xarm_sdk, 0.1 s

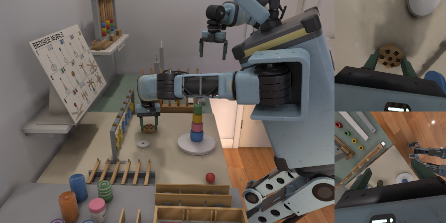R 404 -297 322, 0 0 -100, -100 3 0, 110. L 603 25 19, 0 0 -100, 85 53 0, 57. Base. Camera 6 1000 653, 41 -80 -43, -89 -45 -1
right.set_servo_cartesian([404.0, -297.5, 322.4, -179.8, 0.0, -91.8])
right.set_gripper_position(850)
left.set_servo_cartesian([602.7, 24.9, 18.7, 179.9, -0.2, 122.0])
left.set_gripper_position(444)
base.move(0.0, 0.0, 0.0)

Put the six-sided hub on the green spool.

right.set_servo_cartesian([404.1, -297.5, 322.4, -179.8, 0.0, -91.8])
left.set_servo_cartesian([602.6, 24.9, 22.7, 179.9, -0.1, 122.0])
left.set_gripper_position(367)
base.move(-0.3, 0.0, 0.0)
